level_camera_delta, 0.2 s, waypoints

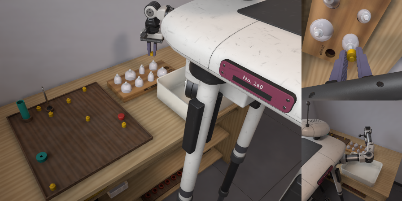R 13 635 1138, 0 100 0, -97 0 26, 17. Base. Camera 1528, 1 64 77, 100 -1 0

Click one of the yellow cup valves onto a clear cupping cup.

R507516507500500500491 B500500500
